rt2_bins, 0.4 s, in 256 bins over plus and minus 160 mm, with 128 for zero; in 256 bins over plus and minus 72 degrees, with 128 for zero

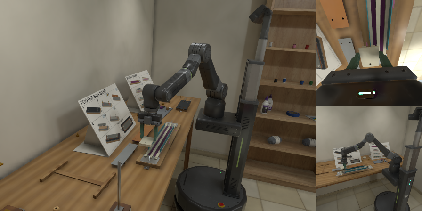R 353 618 92, 0 11 -99, -100 1 0, 57. Base. Camera 68 1531 571, 25 -92 -31, -96 -28 6

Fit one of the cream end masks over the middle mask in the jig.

0 120 161 116 128 128 128 146 128 128 128
